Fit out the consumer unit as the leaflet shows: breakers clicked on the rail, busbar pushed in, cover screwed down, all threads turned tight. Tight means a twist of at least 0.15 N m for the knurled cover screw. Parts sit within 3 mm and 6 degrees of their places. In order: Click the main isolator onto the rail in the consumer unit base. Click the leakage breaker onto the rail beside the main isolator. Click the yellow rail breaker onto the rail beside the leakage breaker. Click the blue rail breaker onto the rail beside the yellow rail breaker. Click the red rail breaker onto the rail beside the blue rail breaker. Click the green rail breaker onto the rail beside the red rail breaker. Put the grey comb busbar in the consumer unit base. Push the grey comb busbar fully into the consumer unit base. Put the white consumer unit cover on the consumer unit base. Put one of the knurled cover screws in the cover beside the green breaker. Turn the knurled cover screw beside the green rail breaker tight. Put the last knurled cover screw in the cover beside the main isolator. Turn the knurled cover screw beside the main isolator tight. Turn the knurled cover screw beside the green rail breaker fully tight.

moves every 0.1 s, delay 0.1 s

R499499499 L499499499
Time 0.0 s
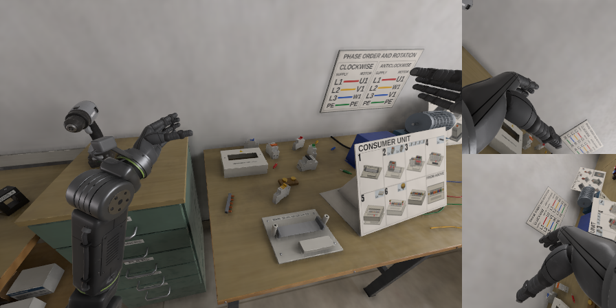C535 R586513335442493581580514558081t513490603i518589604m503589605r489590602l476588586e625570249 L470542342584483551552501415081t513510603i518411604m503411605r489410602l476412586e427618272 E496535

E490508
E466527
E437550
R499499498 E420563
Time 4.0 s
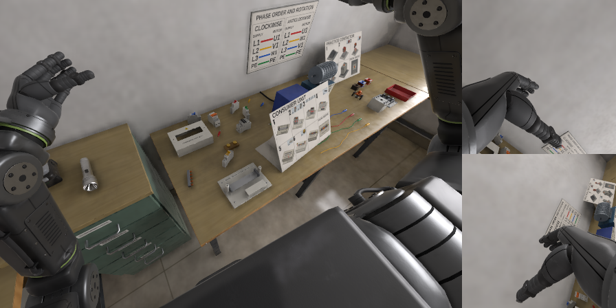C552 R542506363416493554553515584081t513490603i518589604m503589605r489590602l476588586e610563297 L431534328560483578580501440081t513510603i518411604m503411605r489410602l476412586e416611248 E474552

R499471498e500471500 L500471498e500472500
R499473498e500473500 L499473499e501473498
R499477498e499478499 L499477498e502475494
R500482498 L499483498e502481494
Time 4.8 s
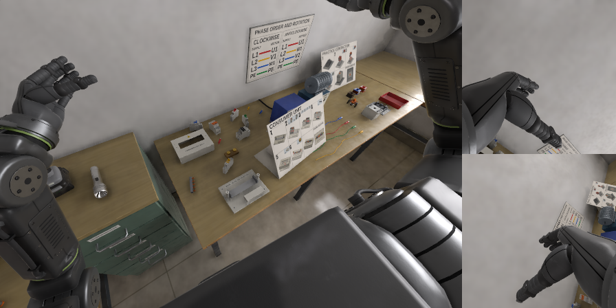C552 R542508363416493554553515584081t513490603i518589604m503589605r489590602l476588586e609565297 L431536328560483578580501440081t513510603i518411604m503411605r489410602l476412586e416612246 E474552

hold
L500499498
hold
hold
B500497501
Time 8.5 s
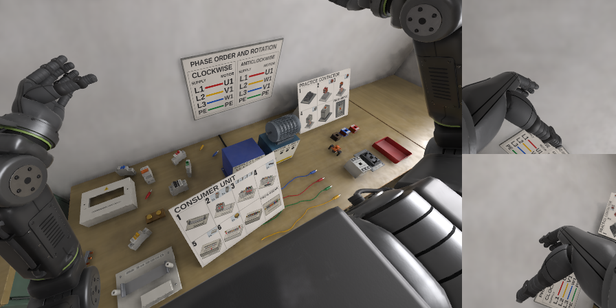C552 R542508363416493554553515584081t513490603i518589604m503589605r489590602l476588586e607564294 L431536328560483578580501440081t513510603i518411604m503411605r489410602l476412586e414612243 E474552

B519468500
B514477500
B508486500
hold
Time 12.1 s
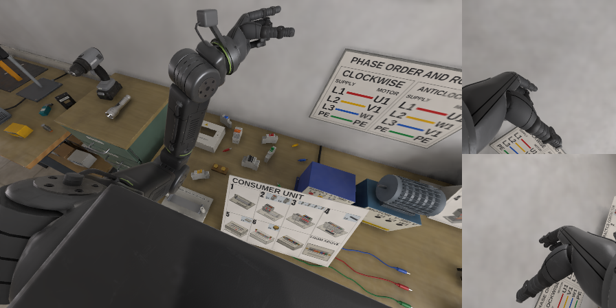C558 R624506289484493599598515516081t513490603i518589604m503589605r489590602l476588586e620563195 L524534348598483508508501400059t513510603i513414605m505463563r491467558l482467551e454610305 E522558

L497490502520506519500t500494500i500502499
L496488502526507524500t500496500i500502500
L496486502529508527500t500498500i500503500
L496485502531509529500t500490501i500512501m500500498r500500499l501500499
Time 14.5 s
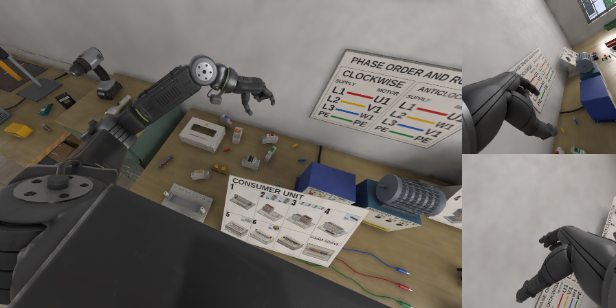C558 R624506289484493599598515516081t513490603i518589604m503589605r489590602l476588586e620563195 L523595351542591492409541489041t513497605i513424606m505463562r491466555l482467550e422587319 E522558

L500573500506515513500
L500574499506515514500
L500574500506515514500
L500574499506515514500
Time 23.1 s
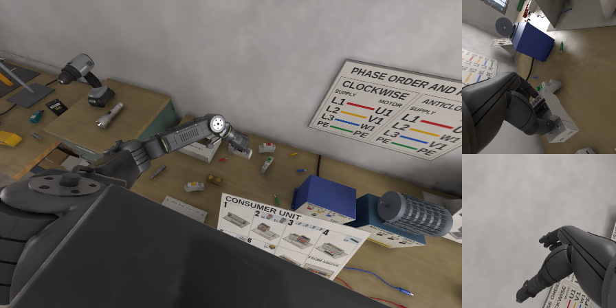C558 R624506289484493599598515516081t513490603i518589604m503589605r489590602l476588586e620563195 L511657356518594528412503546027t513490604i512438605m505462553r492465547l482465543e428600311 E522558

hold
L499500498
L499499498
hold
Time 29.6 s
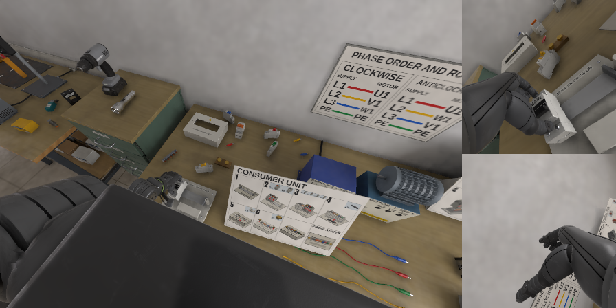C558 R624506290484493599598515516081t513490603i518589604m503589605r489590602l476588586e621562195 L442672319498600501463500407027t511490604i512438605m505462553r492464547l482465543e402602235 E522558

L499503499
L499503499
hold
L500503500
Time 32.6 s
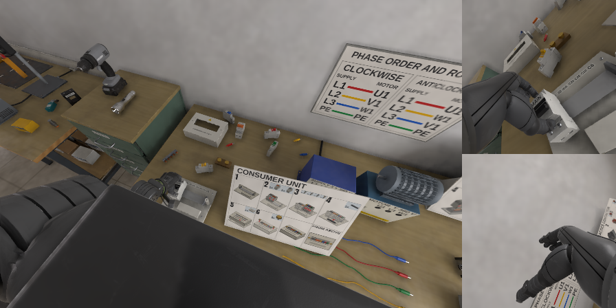C558 R624506290484493599598515516081t513490603i518589604m503589605r489590602l476588586e621562195 L441672320496600504464502407027t515489604i512438605m505462553r492464547l482465543e404603233 E522558

L499502499
L499504500
L499505500
L499506500t499478496
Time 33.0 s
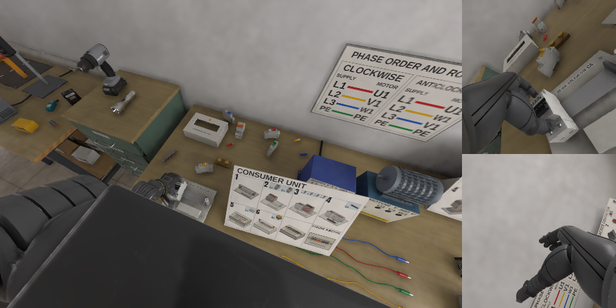C558 R624506290484493599598515516081t513490603i518589604m503589605r489590602l476588586e621563195 L441673319496600504464502407027t514490604i512438605m505462553r492464547l482465543e404603233 E522558

L499507500
hold
hold
hold
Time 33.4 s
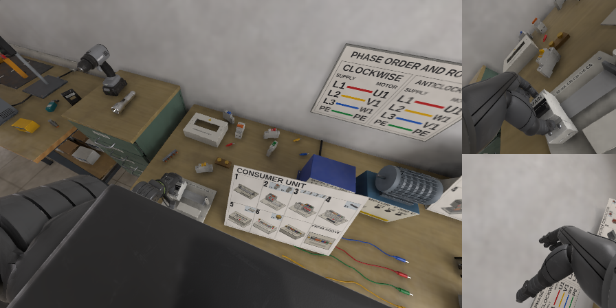C558 R624506290484492599598515516081t513490603i518589604m503589605r489590602l476588586e620563196 L442673320496600505464503407027t514490604i512439605m505462553r492464547l482465543e404604234 E522558

hold
hold
hold
L499500499t501483498i503516497
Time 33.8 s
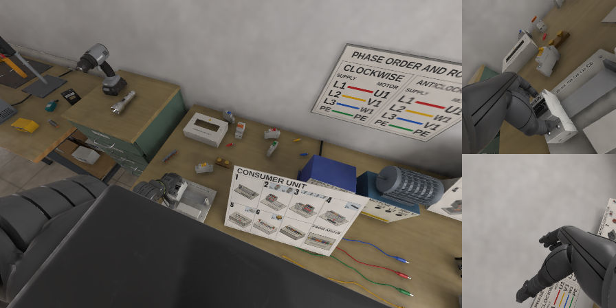C558 R624506290484493599598515516081t513490603i518589604m503589605r489590602l476588586e621562195 L441674319495600504465502407027t512489604i512438605m505462553r492464547l482465543e405604233 E522558

L498499499t500494500i501506500
Lt500501500i499500500
L499499499t500502500i499500500
Lt500503500i500499500
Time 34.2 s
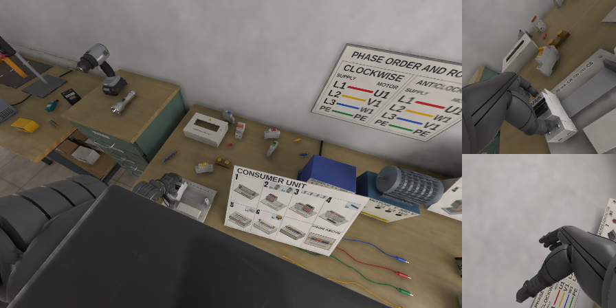C558 R624506290484493599598515516081t513490603i518589604m503589605r489590602l476588586e621562195 L441674319495600504465502407029t512490604i512435606m505462553r492464547l482465543e405604233 E522558

Lt500503500i500499500
Lt500505500i500494499m500500501r500501501l500501501
Lt500506500i500490499m500501504r500500503l500500502
Lt501503500m500502506r500500504l500501503
Li501496500m500501506r500501503l501502505
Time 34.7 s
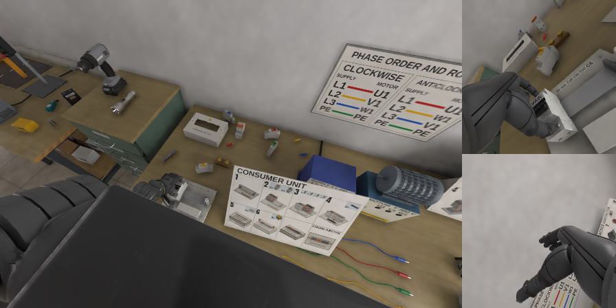C558 R624506290484493599598514516081t513490603i518589604m503589605r489590602l476588586e621562195 L441674319495600504465502407037t512495604i512429605m505462554r492464548l481465544e405604233 E522558

L499496500t501499500m500500505r500503504
L499486500r500502503l500500502
L502476503501500499500t500501500i500499500m500500502r500501503l500500501
L512470513506500498500l500500501
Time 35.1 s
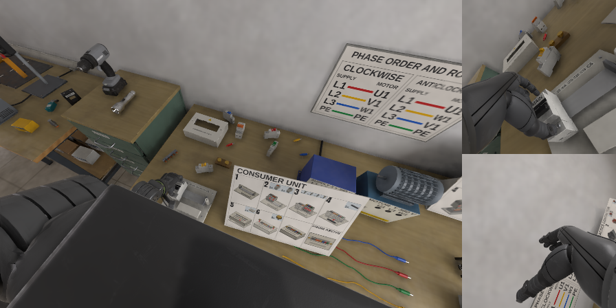C558 R624506290484493599598515516081t513490603i518589604m503589605r489590602l476588586e621562195 L441672319495600504464502407039t513496604i513425605m505463561r492467553l482467548e404603233 E522558

L523471524511500497500m500500501
L534479535515499496500r500500501
L541486542516499495500l500500501
L545491547515499494500
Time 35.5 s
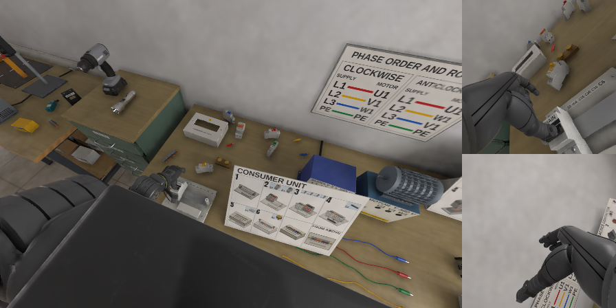C558 R624506290485493599598514516081t513490603i518589604m503589605r489590602l476588586e621562195 L447664326498599513465511407041t513497604i513424605m505464562r492467555l482467549e407606234 E522558

L546492548512500494500
L546493549509500494500
L543494546506500494500
L536494539503500495500
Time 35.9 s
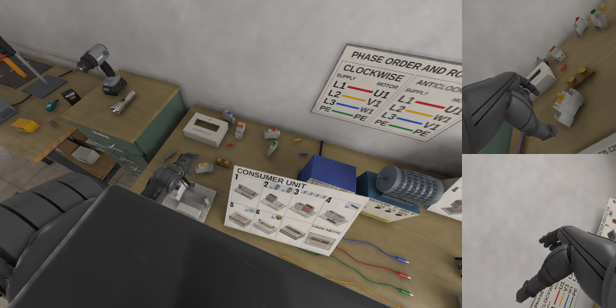C558 R624506290485493599598515516081t513490603i518589604m503589605r489590602l476588586e621562195 L463661343505596527467527410041t513497604i513424605m505463562r492467555l482467550e422618245 E522558

L527495529502500496500
L516497517
L508498508
hold
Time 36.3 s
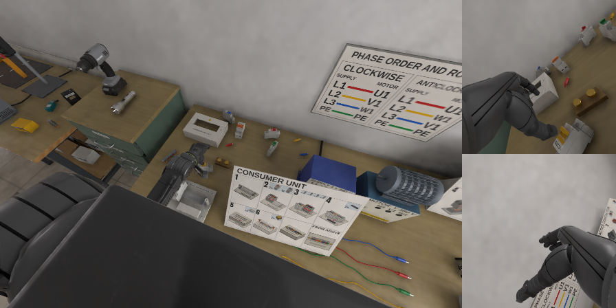C558 R624506290485493599598515516081t513490603i518589604m503589605r489590602l476588586e620562195 L472660351508595529468530410041t513497604i513424605m505463562r492467555l482467550e427621251 E522558

hold
hold
hold
B502500500
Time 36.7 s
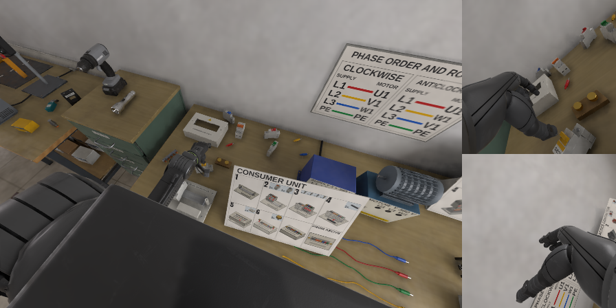C558 R624506290484493599598515516081t513490603i518589604m503589605r489590602l476588586e621562195 L473660352508595529468531410041t513497604i513424605m505463562r492467555l482467550e428621252 E522558

B511500500
B524500500
B536500501
B543501501
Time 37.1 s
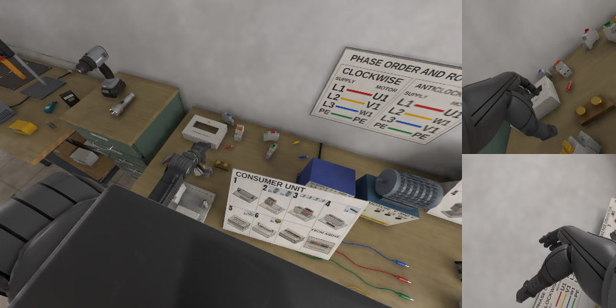C557 R624505290484492598598514517081t513490603i518589604m503589605r489590602l476588586e621563196 L473659353509595530468531410041t513497604i513424605m505463562r492467555l482467550e428622253 E522558

B541501501
B532500500
B518500500
hold
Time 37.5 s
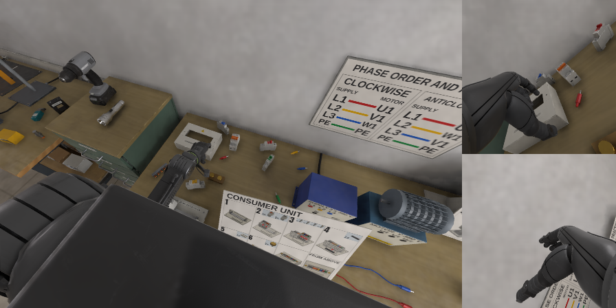C558 R624506289484493599598515516081t513490603i518589604m503589605r489590602l476588586e619562191 L472660350508595529468530410041t513497604i513424605m505463562r492467555l482467550e426621247 E522558

hold
hold
hold
hold
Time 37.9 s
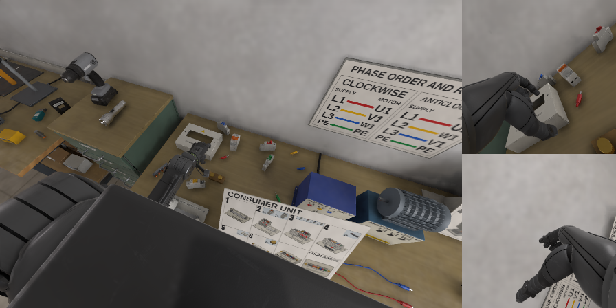C557 R624505289484492598598514517081t513490603i518589604m503589605r489590602l476588586e621563197 L473659352509595530468531410041t513497604i513424605m505463562r492467555l482467550e428621253 E522558

hold
hold
hold
hold
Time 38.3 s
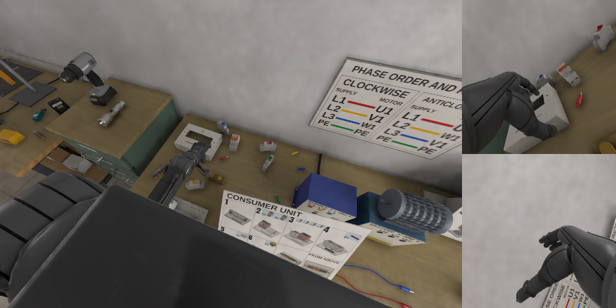C558 R624506290484493599598515516081t513490603i518589604m503589605r489590602l476588586e620562194 L473660352508595529468530410041t513497604i513424605m505463562r492467555l482467550e428621251 E522558

hold
hold
hold
hold
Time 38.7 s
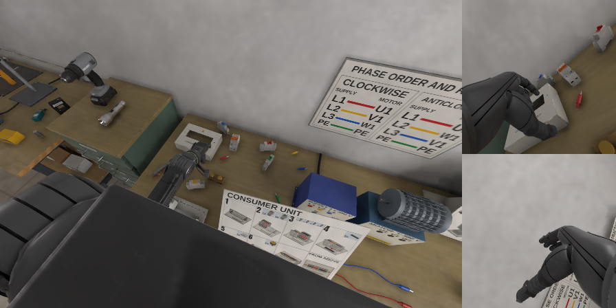C558 R624506290484493599598515516081t513490603i518589604m503589605r489590602l476588586e621562195 L473660352508595529468531410041t513497604i513424605m505463562r492467555l482467550e428621252 E522558

L506499507500500499500
L514499515500500498500
L525500527499500497500
L533500536498500496500e523506541
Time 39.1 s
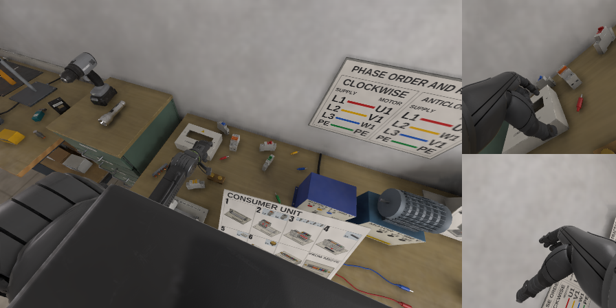C558 R624506290484493599598515516081t513490603i518589604m503589605r489590602l476588586e621562195 L476660355510595529469531410041t513497604i513424605m505463562r492467555l482467550e429622254 E522558

L539499543495500496500e523503554
L542499546492500495500e526499561
L543498549486500495500
L543498550482500495500
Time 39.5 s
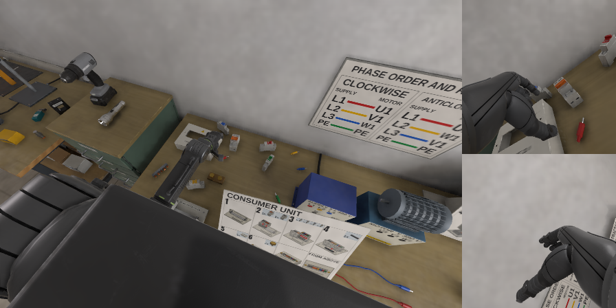C558 R624506290485493599598515516081t513490603i518589604m503589605r489590602l476588586e620562195 L488660368514596523470527408041t513497604i513424605m505463562r492467555l482467550e437624268 E522558

L543498549478501495500
L540500545477502495500e533470577
L529507533482501496500e524472560
L515513519488501497500
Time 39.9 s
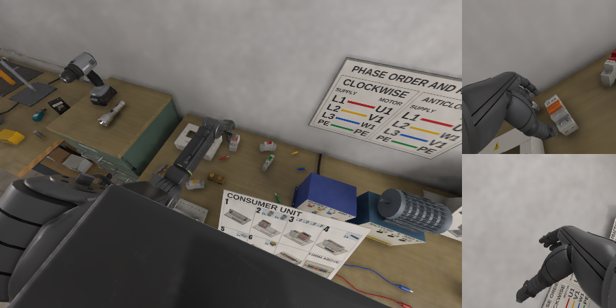C558 R624506289485493599598515516081t513490603i518589604m503589605r489590602l476588586e620563195 L502661382519598501470507405041t513497604i513424605m505463562r492467555l482467550e448618291 E522558

L505513508
L500508502498500499500
hold
hold
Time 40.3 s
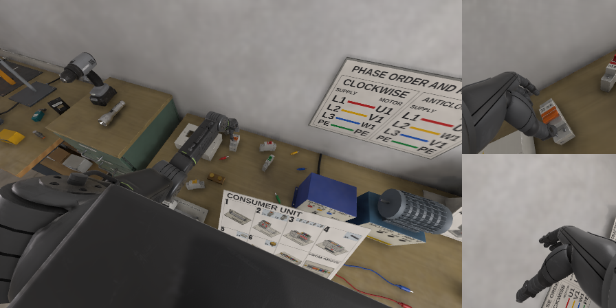C558 R624506289484493599598515516081t513490603i518589604m503589605r489590602l476588586e620563195 L504665385520598493469500405041t513497604i513424605m505463562r492467555l482467550e452613300 E522558

hold
L500507501
L501514502500499501500e504496506
L501521502e503494509
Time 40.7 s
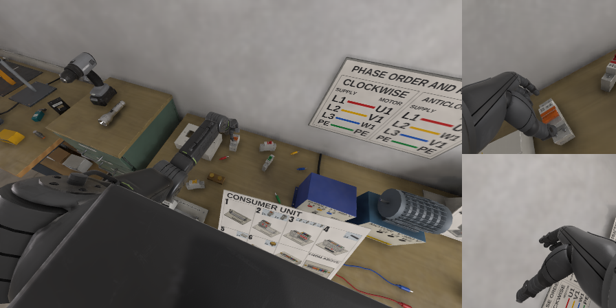C558 R624506289484493599598515516081t513490603i518589604m503589605r489590602l476588586e620563195 L504666385520598494470500405041t513497604i513424605m505463562r492467555l482467550e452613300 E522558

L500524502t500497500i500504500
L499524501t500495500i500506500
L498522500t500495500i500506500
L499515499t500495500i500506500
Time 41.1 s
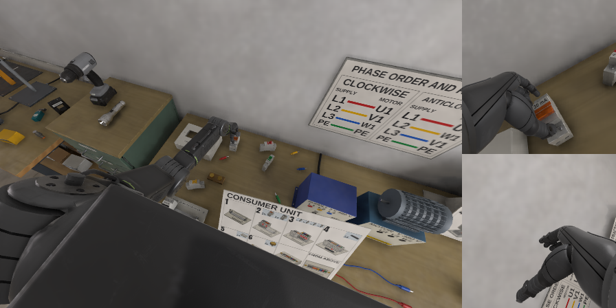C558 R624506289484493599598515516081t513490603i518589604m503589605r489590602l476588586e620563195 L505673386519598494470500405035t513494604i513429605m505463562r492467555l482467550e454611303 E522558

Lt500496500i500506500
Lt500496500i500505500
Lt500496500i500505500
Lt500499500i500501500
Lt501492500i501509499m500500499r500499499l501500499
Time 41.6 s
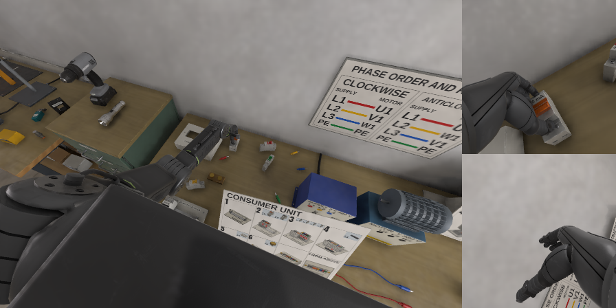C558 R624506289484493599598515516081t513490603i518589604m503589605r489590602l476588586e620563195 L505676386519598494470500404028t513490604i513435605m505463562r492466555l482467550e455611304 E522558

Lt501484498i502516497m500500497r500500498l501500498
Lt501479496i502521495r500500497
Lt501479496m500500497l500500498
Lt501478496i502522495m500500497r500500498l500500498
Lr500500498l500500498
Lm500500497r500500498l500500498
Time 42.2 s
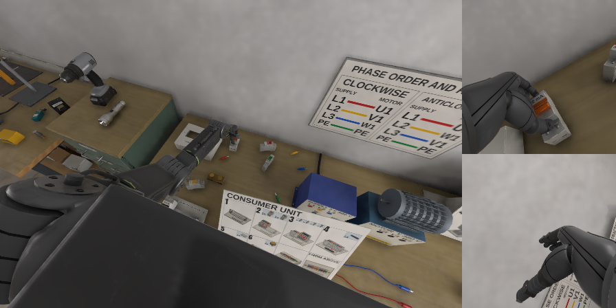C558 R624506289484493599598515516081t513490603i518589604m503589605r489590602l476588586e620563195 L505676386519598494470500404026t513488604i512436605m505463558r492467552l482467547e455611304 E522558

Lr500500498
Lm500500498r500500498l500499498
L498499499m500500498r500500498
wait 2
Lm500499499r499499499l500499499
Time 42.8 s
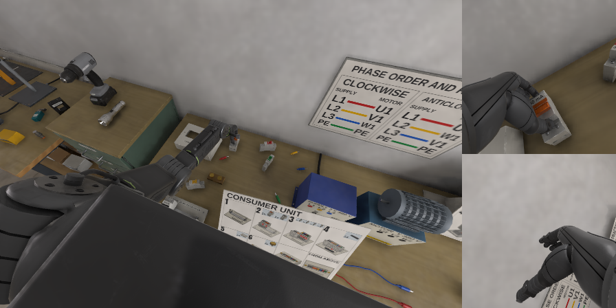C558 R624506289484493599598515516081t513490603i518589604m503589605r489590602l476588586e620563195 L505676386519598494470500404026t513488604i512436605m505463554r492467549l482466544e455611303 E522558

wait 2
L498486499502500500500
L498472499505499500500m500500499r500499499l500500499
L498453498516498500500
L499441495526497501500
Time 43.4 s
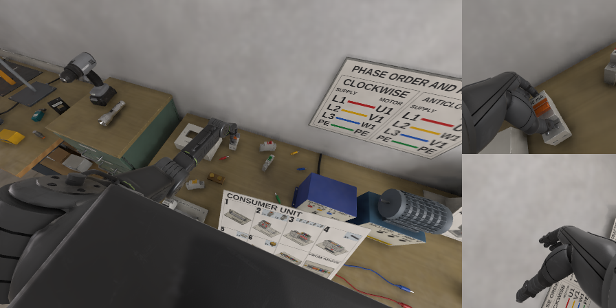C558 R624506289484493599598515516081t513490603i518589604m503589605r489590602l476588586e620563194 L504672386519598497471503404026t512488604i512437605m505462553r491465547l482465543e453612302 E522558

L499441494530497501500
L499449494528497501500
L499466496519498500500
L499482498511499500500
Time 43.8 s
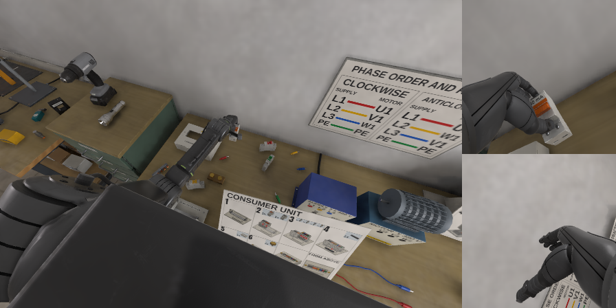C558 R624505289484493599598515517081t513490603i518589604m503589605r489590602l476588586e620563195 L505655386518595526473530408026t512488605i512437605m505462552r491465547l482465543e448618292 E522558

hold
L499497500
hold
hold
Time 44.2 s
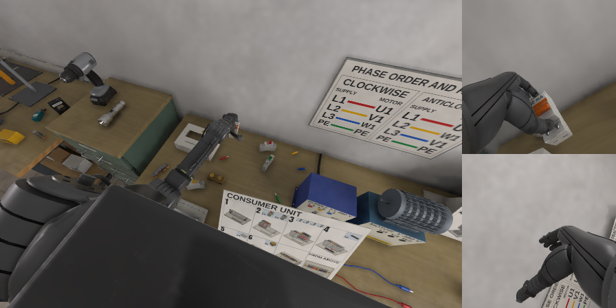C558 R624506289484493599598515516081t513490603i518589604m503589605r489590602l476588586e620562195 L504652385517593532474536410026t512488605i512437605m505462552r491465547l482465543e448619288 E522558

hold
hold
B496500500
B484500500
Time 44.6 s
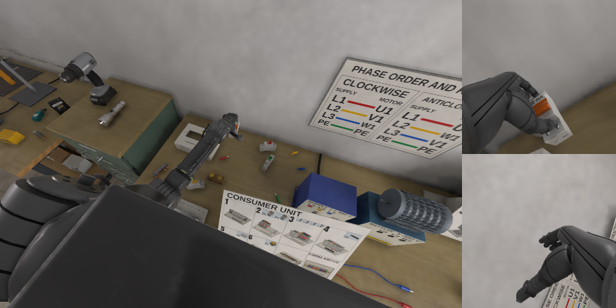C558 R624506289484493599598515516081t513490603i518589604m503589605r489590602l476588586e620563195 L505652385518593532474536410026t512488605i512437605m505462552r491465547l482465543e448619289 E522558

B468500500
B455500499
B449500499
B450499499
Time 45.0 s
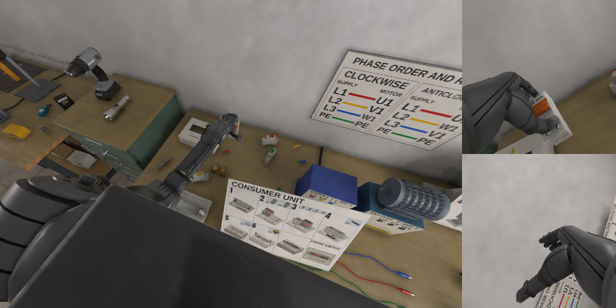C558 R624506288484493599598515516081t513490603i518589604m503589605r489590602l476588586e621563196 L504652384517593532474535410026t512488605i512437605m505462552r491465547l482465543e448620289 E522558

B458499500
B472500500
B488500500
hold
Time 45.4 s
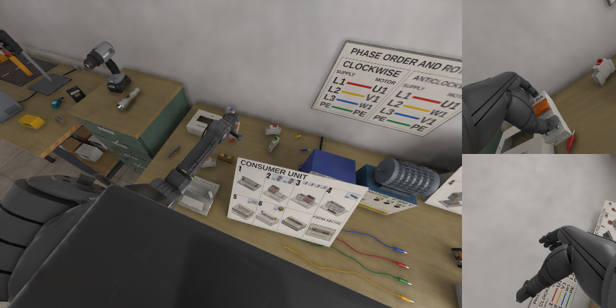C557 R625505290485492598598514516081t513490603i518589604m503589605r489590602l476588586e621562198 L505651387518593533474536411026t512488605i512437605m505462552r491465547l482465543e449619292 E522558

Lt500477495r500499500
hold
hold
hold
